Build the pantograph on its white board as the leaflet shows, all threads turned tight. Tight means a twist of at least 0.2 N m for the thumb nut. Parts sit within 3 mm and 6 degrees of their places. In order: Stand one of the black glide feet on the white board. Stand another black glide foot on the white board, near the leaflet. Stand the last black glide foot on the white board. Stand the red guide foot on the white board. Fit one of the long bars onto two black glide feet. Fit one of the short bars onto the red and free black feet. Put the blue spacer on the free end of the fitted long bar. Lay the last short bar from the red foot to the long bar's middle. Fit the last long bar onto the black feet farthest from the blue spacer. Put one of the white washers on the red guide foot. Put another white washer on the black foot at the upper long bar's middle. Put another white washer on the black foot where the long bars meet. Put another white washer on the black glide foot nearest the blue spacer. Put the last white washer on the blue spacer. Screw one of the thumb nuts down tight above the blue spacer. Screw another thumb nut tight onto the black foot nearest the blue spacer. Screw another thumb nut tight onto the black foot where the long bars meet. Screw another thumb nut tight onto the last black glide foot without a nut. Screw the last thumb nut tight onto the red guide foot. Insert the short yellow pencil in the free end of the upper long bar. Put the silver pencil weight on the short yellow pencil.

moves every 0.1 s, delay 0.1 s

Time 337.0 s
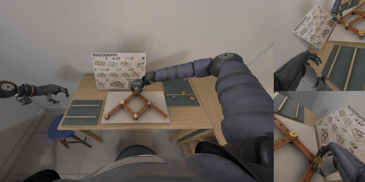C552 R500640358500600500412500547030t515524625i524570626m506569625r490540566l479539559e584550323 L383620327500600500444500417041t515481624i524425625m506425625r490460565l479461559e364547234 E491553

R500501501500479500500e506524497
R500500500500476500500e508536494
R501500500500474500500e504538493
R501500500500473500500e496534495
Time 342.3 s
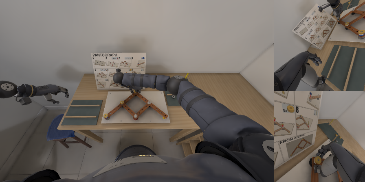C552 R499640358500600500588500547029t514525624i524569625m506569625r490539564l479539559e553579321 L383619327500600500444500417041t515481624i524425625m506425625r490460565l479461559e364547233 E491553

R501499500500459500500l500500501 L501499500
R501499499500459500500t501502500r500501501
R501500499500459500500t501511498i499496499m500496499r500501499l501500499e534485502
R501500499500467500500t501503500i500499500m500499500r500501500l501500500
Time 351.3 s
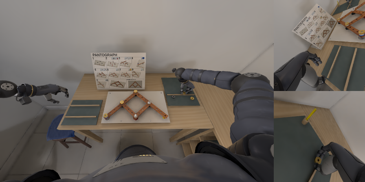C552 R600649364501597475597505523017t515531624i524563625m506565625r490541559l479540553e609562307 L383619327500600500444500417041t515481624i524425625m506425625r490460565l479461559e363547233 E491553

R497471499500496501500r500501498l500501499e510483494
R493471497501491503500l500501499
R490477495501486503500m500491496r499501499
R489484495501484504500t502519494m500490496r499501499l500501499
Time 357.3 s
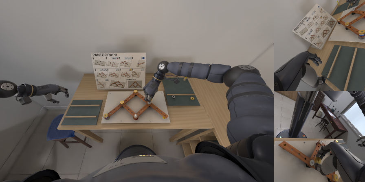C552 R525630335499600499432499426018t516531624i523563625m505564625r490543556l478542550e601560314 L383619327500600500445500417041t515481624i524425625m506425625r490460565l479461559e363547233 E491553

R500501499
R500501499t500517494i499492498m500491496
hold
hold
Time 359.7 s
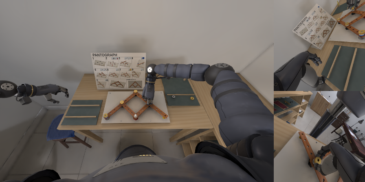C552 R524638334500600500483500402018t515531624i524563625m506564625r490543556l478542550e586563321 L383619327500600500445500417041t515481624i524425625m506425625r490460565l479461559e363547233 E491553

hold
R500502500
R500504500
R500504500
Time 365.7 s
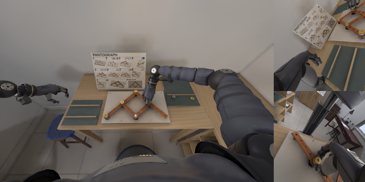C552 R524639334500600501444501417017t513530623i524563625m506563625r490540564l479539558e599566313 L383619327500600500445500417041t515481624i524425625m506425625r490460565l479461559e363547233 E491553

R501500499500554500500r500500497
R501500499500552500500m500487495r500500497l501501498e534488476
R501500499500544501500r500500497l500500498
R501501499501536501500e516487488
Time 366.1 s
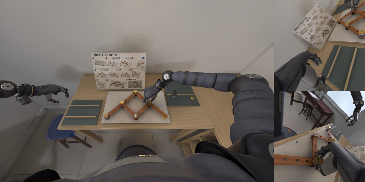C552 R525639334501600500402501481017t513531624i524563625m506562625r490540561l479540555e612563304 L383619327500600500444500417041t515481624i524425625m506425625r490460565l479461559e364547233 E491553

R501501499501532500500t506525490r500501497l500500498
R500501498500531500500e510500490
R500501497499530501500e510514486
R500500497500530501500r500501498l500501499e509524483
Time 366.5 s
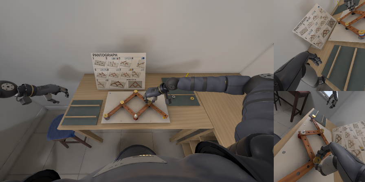C552 R525639334501600500404501529017t515531624i524563625m506562625r490540558l479540553e617563300 L383619327500600500444500417041t515481624i524425625m506425625r490460565l479461559e364547233 E491553

R500501497500532500500e505529484
R500501498500537500500
R499501498500540500500i497484494r499501499l500501499
R499500498501544500500
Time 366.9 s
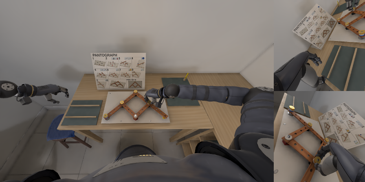C552 R525639334501600499431501572017t515531624i524564626m506562625r490541557l479541552e617574295 L383619327500600500444500417041t515481624i524425625m506425625r490460565l479461559e363547234 E491553

R498500498501550500500
R498501499500553500500e465535514
R498500499500554500500
R498500499501547500500t502513496i499492498m500494498r500501500
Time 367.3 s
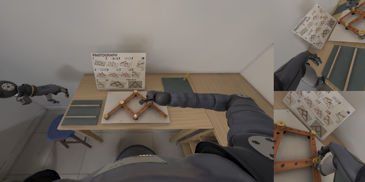C552 R525639334500600499499501600017t515530624i524563625m506561625r490542556l478541551e603589300 L383619327500600500444500417041t515481624i524425625m506425625r490460565l479461559e363547234 E491553

R498500499501534500500t500501500i500501500m500501500r501500500
R498500499500525500500t500499500i500502500m500502500r500499500e475513507
R498500500500521500500t501498500i500503500m500502500r500499500 L500500499
R497500500500521500500t501497500i500503500m500503500r499500500e480498513
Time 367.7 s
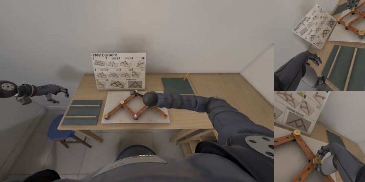C552 R524639334500600499547501588021t514529624i524566626m506564625r490541556l478541551e591596302 L383619327500600500445500417041t515481624i524425625m506425625r490460565l479461559e363547233 E491553

R498500500500517500500t501496500i500504500m500504500r500500502l500499501e486482521
Rm500504500r500499503l501497503 L500500500
R501500500m500503500r500499507l501498505
R501500499500500500500 L501499500
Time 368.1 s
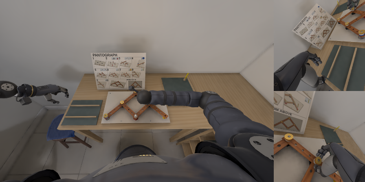C552 R524639334500600500563500578029t515525624i524569626m506569625r490541558l478539553e588592307 L383620327500600500444500417041t515481624i524425625m506425625r490460565l479461559e364547233 E491553

Rm501500500
R500500500500488500500r500500502l500501503
R500500500500466500500r500500502e529479498
R502499500500452500500r500500502l500500502
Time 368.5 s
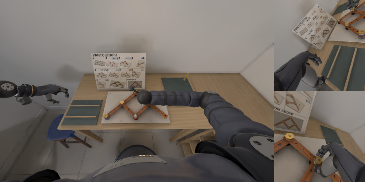C552 R524640334500600500551500586030t515524624i524570626m507570625r490540564l479539557e594588307 L383620327500600500445500417041t515481624i524425625m506425625r490460565l479461559e364547233 E491553

R502499499500448500500r500500502l500500501
R502500499500447500500l500500501e543468483
R501500500500446501500
R500499500500449501500
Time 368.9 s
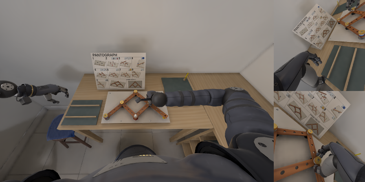C552 R524640334501600499474501597030t515524624i524570626m507569625r490540566l478540559e612574301 L383619327500600500445500417041t515481624i524425625m506425625r490460565l479461559e363547233 E491553

R500499500500453501500l501499501e519471492
R501499500500457501500
R501499501500464501500e502472506
R500499502500471501500
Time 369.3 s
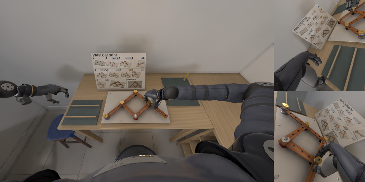C552 R525640333501600500419501558030t515524624i524570626m507569625r490540566l479539560e617562300 L383619327500600500444500417041t515481624i524425625m506425625r490460565l479461559e363547233 E491553

R500499502500474501500
R501500501500474500500
R501500501500474500500
R500500501500473500500e494506505
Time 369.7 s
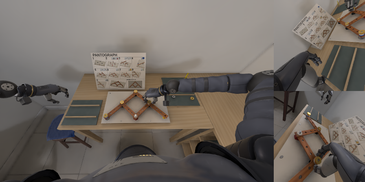C552 R525639334501600501402501521030t515524624i524570626m507569625r490540566l479539560e614555304 L383619327500600500444500417041t515481624i524425625m506425625r490460565l479461559e363547233 E491553

R499499500500473500500e496519501
R500500499499471500500e494521502
R501500500499462500500
R500500500500452500500t500503501i500497500m499497500
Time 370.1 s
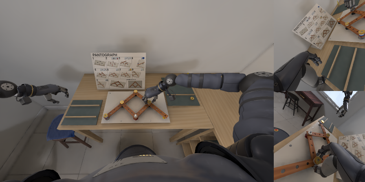C552 R525639334501600500403501477030t515524624i524570626m507569625r490540566l479539560e609563307 L383619327500600500445500417041t515481624i524425625m506425625r490460565l479461559e363547233 E491553

R498500501500448500500t500505499i500496499m499497499r500500499l500500499
R498500501500447500500t500502500i500497500m500497500r500501500e460505525
R499500501500447500500t500504500i500495500m500495500r500500501
R500500500500450500500t500498501r500500501e460498520
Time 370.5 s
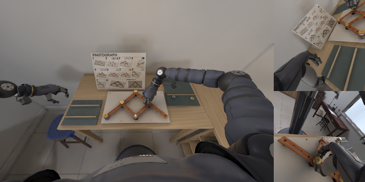C552 R525639334500600500448500415024t515527624i524566625m506566625r490540566l479539559e593566317 L383619327500600500445500417041t515481624i524425625m506425625r490460565l479461559e364547233 E491553

R500500500500467499500i500495500m500495500
R501500501501490499500t500505499i499497499m500498499r500500499
R502500501501519499500t501516495i499492497m500494497r500500497l500501498
R502500501501543500500t502525491i498488495m499490495l501500497
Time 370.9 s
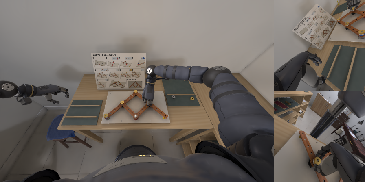C552 R524639334500600500479500402020t515528624i524564626m506563625r490540566l479539559e590566319 L383620327501600500445500417041t515481624i524425625m506425625r490460565l479461559e364547234 E491553

R502500500500553500500t504526490i498486495m499488494r500500497l501500497e543497478
R502500499500554500500t505525491i497485495m499487495r500500497l501501498
R501500499500554500500r500500497l501500498
R501499499500553500500m500488495r500500497l500500498e534490476
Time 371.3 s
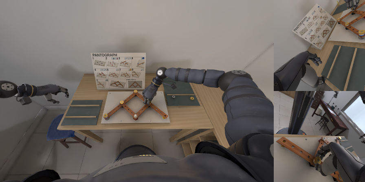C552 R524639334501600500417501444017t513531623i524564625m505562624r490540562l479540556e606565309 L383619327500600500444500417041t515481624i524425625m506425625r490460565l479461559e363547233 E491553

R502500499501545500500t506525491r500500497l500500498e525483483
R501500499501536501500
R501500499500531501500r500501497l500501498
R501500498500530501500
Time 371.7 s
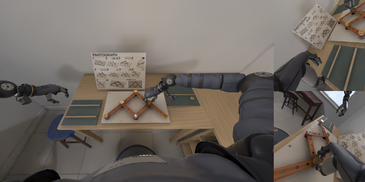C552 R525639334501600500400501504017t514531624i523564625m505561624r490540559l479540553e614559303 L383619327500600500445500417041t515481624i524425625m506425625r490460565l479461559e364547233 E491553

R500500498500530501500e510508488
R500500497500530500500r499501499l500501499e510522484
R500500498500531500500e507530483
R500500498500535500500
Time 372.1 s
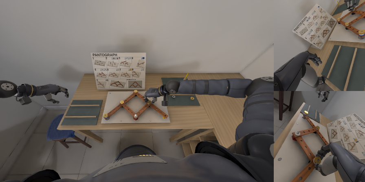C552 R525640334501600500412501547016t514531624i523564625m505561624r490541557l478541552e618567298 L383619327500600500444500417041t515481624i524425625m506425625r490460565l479461559e363547233 E491553

R500500498500539500500r500501499l500501499
R499500498501543501500
R499500498501548501500
R499500499500552501500
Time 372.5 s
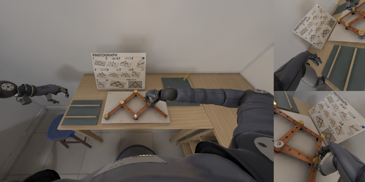C552 R525640334501600500455501589016t514531624i523564625m505561624r490542556l478542551e613579297 L383619327500600500445500417041t515481624i524425625m506425625r490460565l479461559e363547233 E491553

R498500499500554500500e459535516
R498499499501551500500t504517495i499490497m500493497r500501500
R498499499501542500500t501504499i500498499m500498499r500501500
R498499499500533500500t500499500i500501500m500501500r500499500
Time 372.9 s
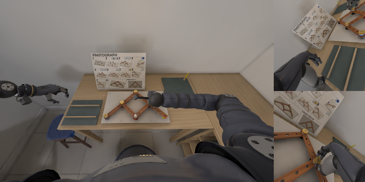C552 R525639334500600500529500596017t514530624i524564625m505561624r490543556l478542551e596593302 L383619327500600500444500417041t515481624i524425625m506425625r490460565l479461559e363547233 E491553

R497500499500529500500t500498500i499503500m500502500r500499500e471507512
R498500500500523500500t501497500i499503500m500503500e480489520
Rt501495500i500504500m500504500r500500501l500500501
R500499500500503500500m500504500r500500503l500498504
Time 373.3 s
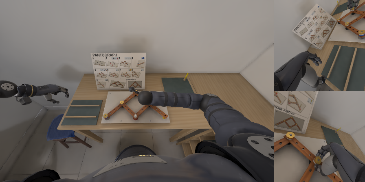C552 R524639334500600499562501578024t514528624i523567625m505565625r490542556l478542551e588592307 L383619327500600500445500417041t515481624i524425625m506425625r490460565l479461559e363547233 E491553

Ri500501500m501504500r500499504l500499503
Rm501502500r500499507l500499504
R500500500500488500500
R500500501500466500500r500499504l501498504e529479498
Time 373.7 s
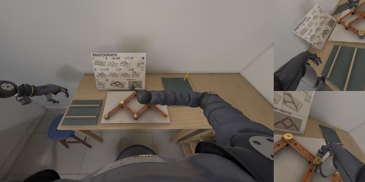C552 R524639334500600499561501579030t514524624i523569625m506570625r490541562l478541555e590591307 L383619327500600500445500417041t515481624i524425625m506425625r490460565l479461559e363547233 E491553

R501500500500452500500r500500502
R502500499500448500500r500500502l501499503
R502500499500447501500e544466483
R501500499500446501500
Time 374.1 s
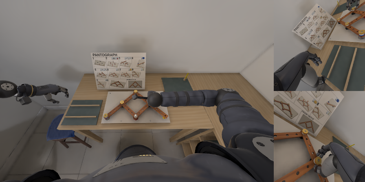C552 R524640334501600499495501600030t514524624i523569625m506570625r490540566l479539559e608578303 L383619327500600500444500417041t515481624i524425625m506425625r490460565l479461559e363547233 E491553

R500499500500448501500l500500501
R501499500500453501500
R501499500500458501500e510471500
R501499501500464501500
